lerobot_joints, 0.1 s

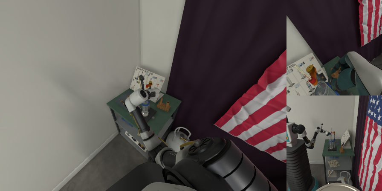R joints 17 3 106 -53 -91 121, 482 -399 355, 73 -37 -57, -47 -88 -3, 4, tips 15 33 124, 16 60 126, 6 44 74, -10 40 66, -22 39 60. Torso joints 449. Base. Head -33 42. Camera 61 -50 799, 62 -41 -67, -55 -84 0
{"j1.pos": 17.4, "j2.pos": 2.5, "j3.pos": 105.8, "j4.pos": -53.2, "j5.pos": -90.7, "j6.pos": 121.1, "grip.pos": 4, "thumb_x.pos": 15.0, "thumb_y.pos": 33.0, "thumb_z.pos": 124.4, "index_x.pos": 15.6, "index_y.pos": 60.3, "index_z.pos": 125.7, "middle_x.pos": 5.8, "middle_y.pos": 43.5, "middle_z.pos": 74.1, "ring_x.pos": -9.9, "ring_y.pos": 40.4, "ring_z.pos": 65.9, "little_x.pos": -21.5, "little_y.pos": 38.6, "little_z.pos": 59.5, "t1.pos": 449.4, "forward.pos": 0.0, "left.pos": 0.0, "turn_left.pos": 0.0, "pan.pos": -33.3, "tilt.pos": 42.0}

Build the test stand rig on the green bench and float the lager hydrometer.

{"j1.pos": 18.5, "j2.pos": 1.9, "j3.pos": 104.5, "j4.pos": -53.8, "j5.pos": -91.3, "j6.pos": 121.0, "grip.pos": 0, "thumb_x.pos": 15.0, "thumb_y.pos": 38.0, "thumb_z.pos": 124.4, "index_x.pos": 16.6, "index_y.pos": 54.3, "index_z.pos": 125.7, "middle_x.pos": 5.7, "middle_y.pos": 43.3, "middle_z.pos": 74.0, "ring_x.pos": -9.9, "ring_y.pos": 40.2, "ring_z.pos": 65.4, "little_x.pos": -21.3, "little_y.pos": 38.7, "little_z.pos": 59.6, "t1.pos": 449.4, "forward.pos": -0.1, "left.pos": 0.1, "turn_left.pos": 0.0, "pan.pos": -33.3, "tilt.pos": 42.0}
